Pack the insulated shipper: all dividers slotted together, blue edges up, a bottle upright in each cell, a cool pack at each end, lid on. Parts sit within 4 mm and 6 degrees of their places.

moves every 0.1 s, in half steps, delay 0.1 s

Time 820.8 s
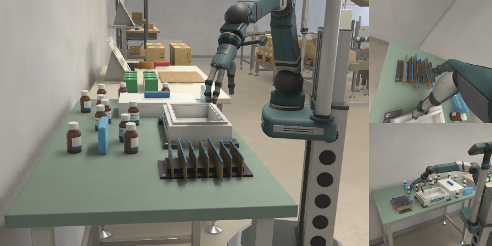C515 R530556540500600500449500414096t515488623i521606624m504606625e586493642

hold
Rm500498500
Ri498500500m500481499
Ri496500500m500456485
Ri495500500m501446462
Rm502460457
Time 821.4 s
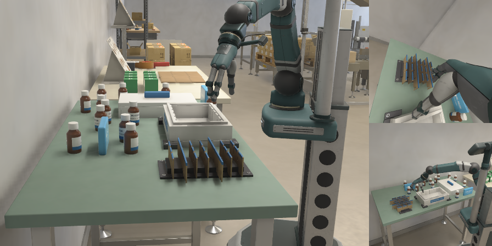C515 R530557540500600500449500414085t515488623i518605624m504571617e586493642

Ri498500500m502483470
Rm501496488
Rm500499494
Rt500501500i500499500m500500495
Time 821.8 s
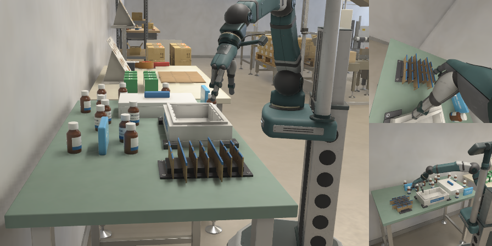C515 R530557540500600500449500414072t515488623i516605624m506544578e586493642

R512500485496502498500t500512501i500489501
R530500461491504494500t500513501i500487501
R547500440487506492500t500514501i500485501
R561500424484508487500t500513500i500486500
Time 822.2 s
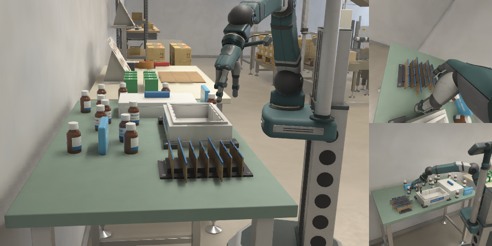C515 R534557534503600496447498415054t515499624i516593625m506544574e586493640

R565500417483510485500t500513500i500487500
R566500414482510483500t500513500i500488500
R568500415482510483500t500511500i500488500
R570500413481510482500t500510500i500488500
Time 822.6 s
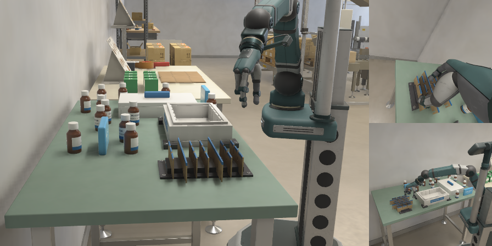C515 R547557516513598483441494420030t515515625i516576625m506544574e588497632

R568500415481510482500t500509500i500488500
R568502415482510480500t500509500i500490500
R569502416484510479500t500510500i500495500
R568502415484510479500t500504499i500495499
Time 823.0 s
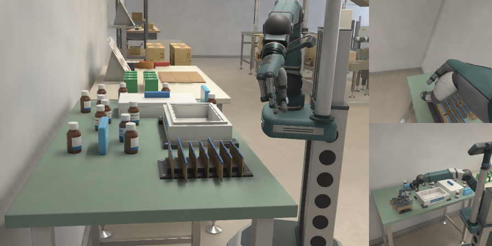C515 R562557497525592470434494425012t515526625i516562626m506544574e590504622

R567506416483510478500t501514496i502484495m500500498
R565514417483510478500t500504499i500495499m500500499
R563530421486510478500t501514496i502488496m500500498
R557552429487508480500t499497502i498509503m500500501
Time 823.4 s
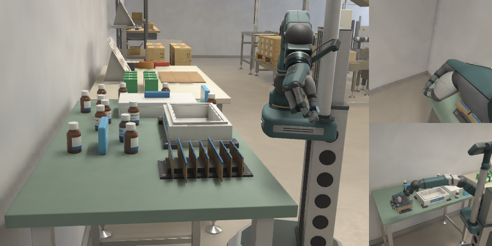C515 R577558478536583458428497431000t516536623i517553623m506544573e593515611

R541564449490506485500t500503499i500499499m500500501
R523564473493504493500t500495502i499508502m500500502
R508544490
Ri499506502
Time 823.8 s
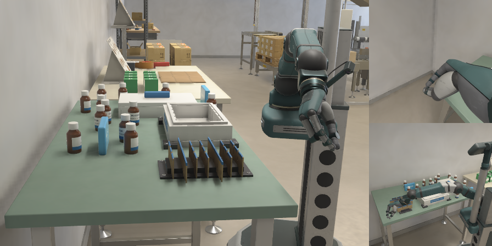C515 R584571469542577452425500434000t516537623i516556624m506544574e595526602

R498502501500500500500
hold
hold
R500500500 B500500496
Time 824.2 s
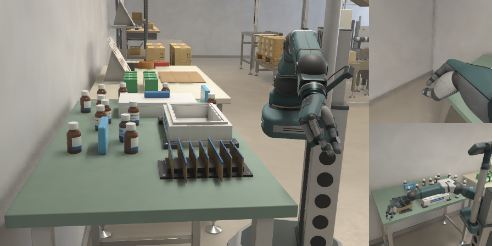C515 R584572469542577452425500434003t516534624i516560626m506544575e595526602

B500500487
B500500473
R497500502 B500500460
B500500449
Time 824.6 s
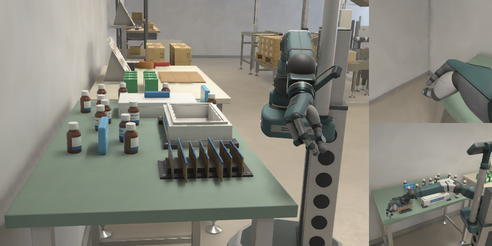C515 R573572471539577450421500438003t516534624i516560626m506544575e592527603

R498498501 B500500440
R498498501 B500500432
B500500427
B500500424
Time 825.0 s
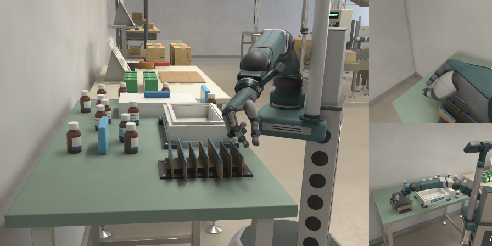C515 R536572483529577444411500454003t516534624i516560626m506544575e581526609

B500500424
B500500426
B500500430
B500500437
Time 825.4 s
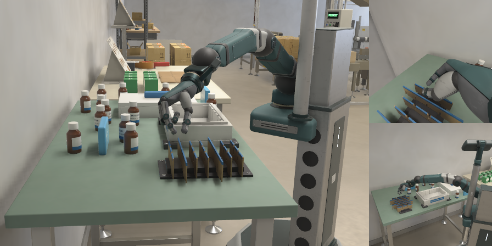C515 R496572507516577439403500475003t516534624i516560626m506544575e567526620

B500500446
B500500457
R500500500 B500500469
R502500499 B500500482
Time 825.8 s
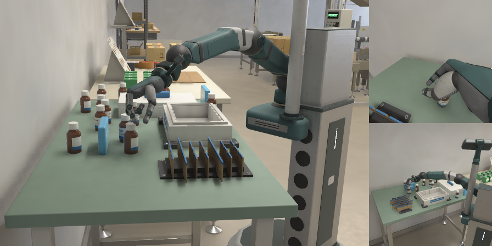C515 R472572528506577437401500490003t516534624i516560626m506544575e559526629

B497500495
R502500499 B487500504
B471500509
B458500512
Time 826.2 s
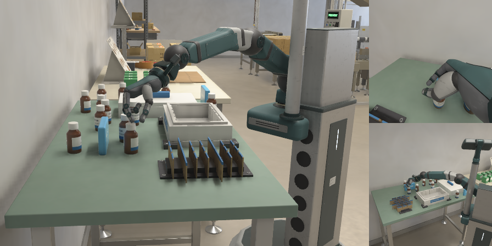C515 R475572525506577437400500491003t516534624i516560626m506544575e562526626

B451499514
B452499514
B459500510
B473500505
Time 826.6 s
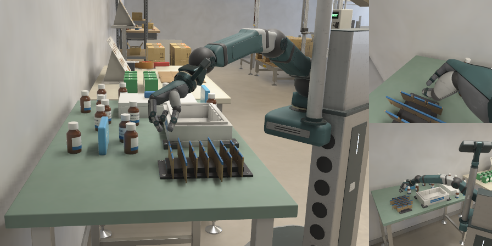C515 R493572507508577437401500487003t516534624i516560626m506544575e575527613

R498498504
hold
hold
hold
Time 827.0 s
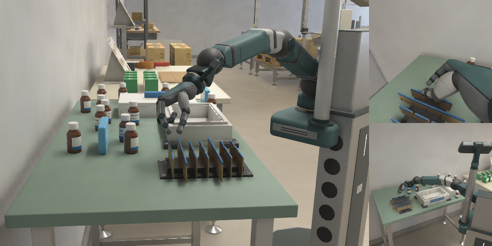C515 R497572503508577437401500487003t516534624i516560626m506544575e580526608

R502500499
hold
hold
hold
R494528506
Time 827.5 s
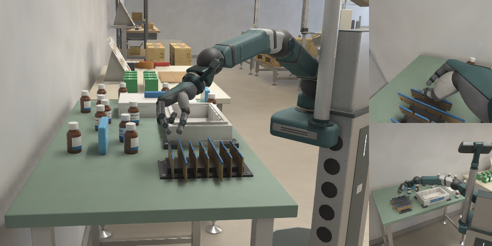C515 R497572503508577437401500487003t516534624i516560626m506544575e580526608

R488556510500502500500
R488564508
R496556505t499505500i500495500
R499534503
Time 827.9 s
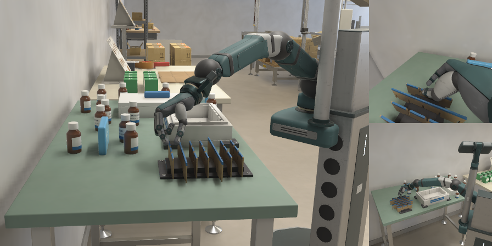C515 R495582505508577437401500488003t516534624i516560626m506544575e579529608

R499518503t500505500i501494500
R500506500t500505500i501494500
hold
Rt500502499i500496499m500500499
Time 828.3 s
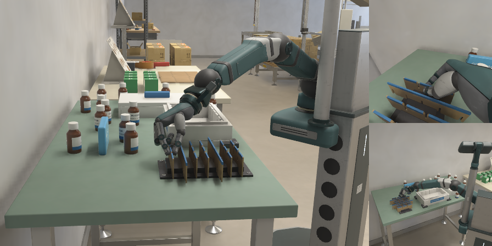C515 R495587505508577437401500488000t515539625i516554626m506544575e578530608

Rt501506497i501493497m500500497
hold
Rt500509498i501492498m500500497
R500496500m500500497
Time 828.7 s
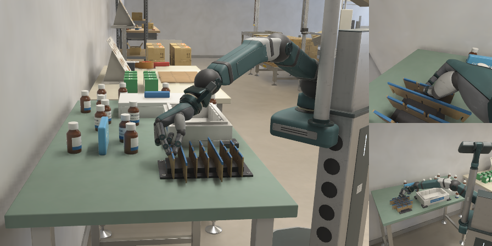C515 R495587505508577437401500488000t515539624i516553625m506544572e578530608

R500484500m500500497
R501468502
R502446503t501507497m500500497
R506428506
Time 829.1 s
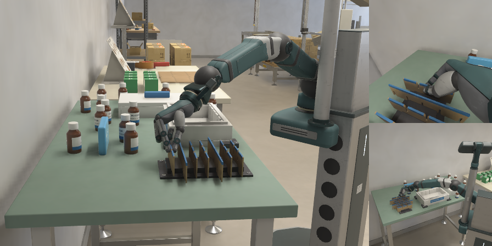C515 R495583505508577437401500488000t515540625i516553626m506544569e579529608

R517420515497502499500m500500497
R528424525493502500500
R532446531491502501500
R532474531493502500500
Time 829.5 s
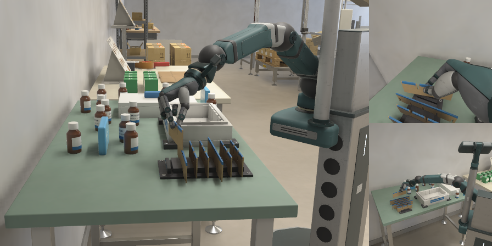C515 R499568508507576435401499489000t515539624i516553626m506544565e583519612

R520494520
hold
hold
R502500499500500500500
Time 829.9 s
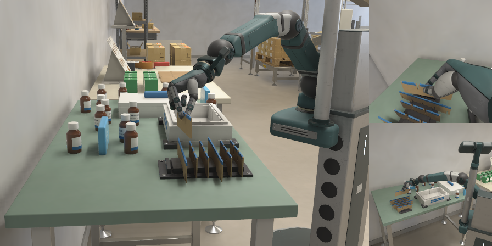C515 R503564512506573432400499490000t515539624i516553626m506544565e587511617

hold
R500498500
hold
B497500497
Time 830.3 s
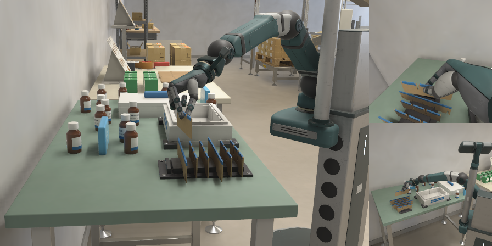C515 R503564512506573432400499490000t515539624i516553626m506544565e587511617

B492500492
B487500486
B482500481
B476501475
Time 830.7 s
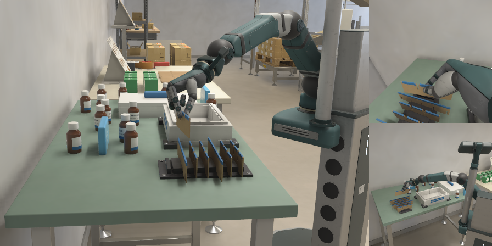C515 R502564513504573432400499492000t515539624i516553626m506544565e589511616

R501500502 B471501469
B466501465
B461501460
R498500501 B457502454
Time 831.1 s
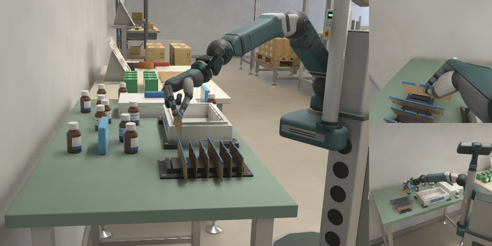C515 R498564518498573432400499501000t515539624i516553626m506544565e594511612

B453502449
Rt502508498m500501499 B448503445
B444503441
B441503438
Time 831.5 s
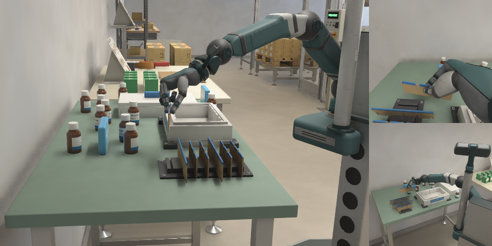C515 R493564526488573433401499517000t515539624i516553626m506544565e602511605

B438504434
B435504430
R499498503 B432505429
B430505426
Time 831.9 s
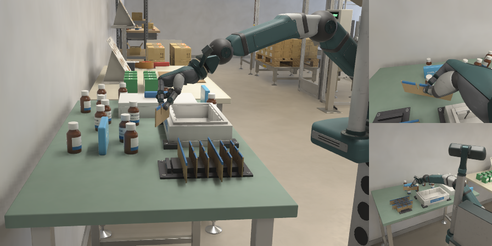C515 R488564538475573437407499536000t515540625i516553626m506545564e611511594

B428505424
B427505424
B426506421
B425506420
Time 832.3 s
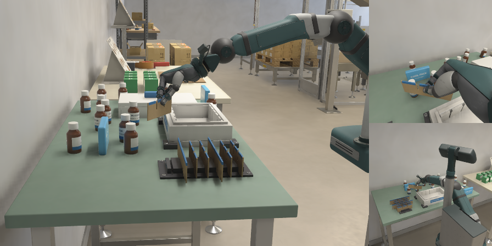C515 R486564552461573444417499556000t515540625i516553626m506545564e618511579

B425506421
R499500498500500500500 B425506422
B426506423
B427506424
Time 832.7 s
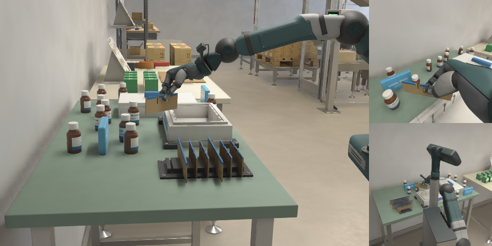C515 R488564568449573456434499575000t515540625i516553626m506545564e622511562

B428506425
B430505427
B433505430
B435505431
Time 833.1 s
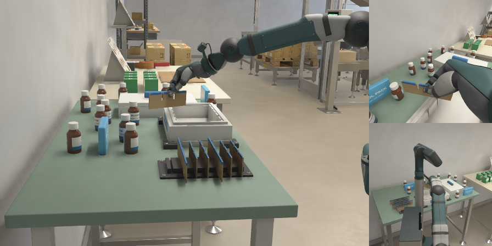C515 R492564581440573469452499588000t515540625i516553626m506545564e621511545

B438505435
B441504440
R500500500 B445504444
B449503448
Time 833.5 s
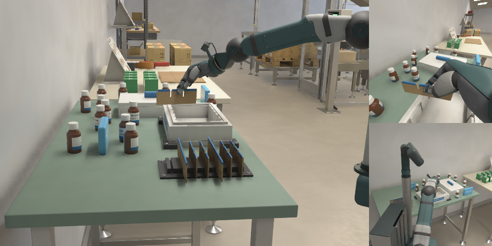C515 R499564593435573482472499596000t515540625i516553626m506545564e618511530

B452503453
B457502458
R500500500 B462502463
B467502469
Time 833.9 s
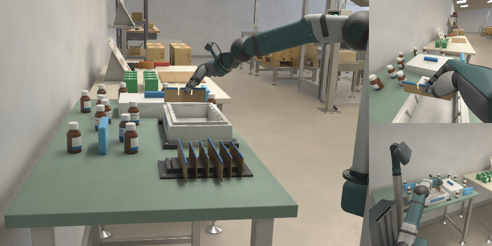C515 R506564601433573492487499599000t515540625i516553626m506545564e613511520

R500500500 B471501474
B476501480
B482501485
R502500499 B487501490
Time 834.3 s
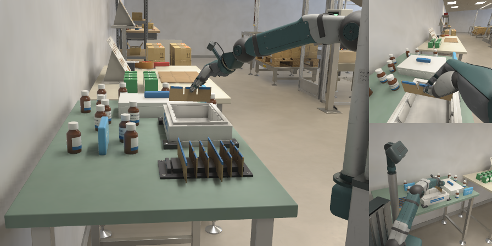C515 R510564605432573499497499600000t515540625i516553626m506545564e609511513

B493501494
hold
hold
hold
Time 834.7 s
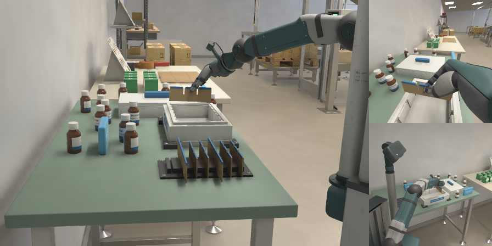C515 R510564604432573500498499600000t515540625i516553626m506545564e608511512

hold
hold
hold
hold
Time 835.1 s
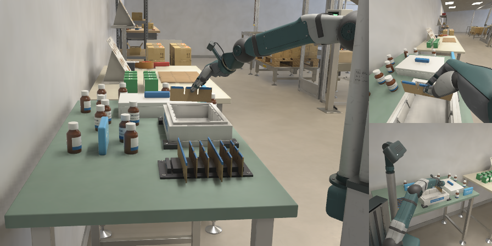C515 R510564605432573500498499600000t515540625i516553626m506545564e608511512

hold
B500500500
hold
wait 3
R499502513501502502500
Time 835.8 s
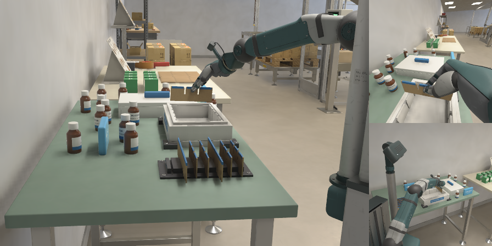C515 R510564605432573500499499600000t515540625i516553626m506545564e608511512

R500506526501504502500
R501512531501504502500
R499514524502504503500
R500518514
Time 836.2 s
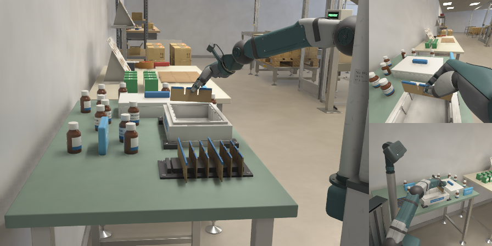C515 R510566610431572502501498600000t515540625i516553626m506545564e607514515

R502518506
R506514501t503508498
R510512501
R507518500
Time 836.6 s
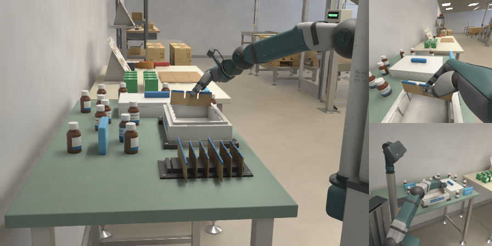C515 R511570611431572503501497600000t516539625i516553626m506545564e606516516

R503526501
R500520500
hold
hold
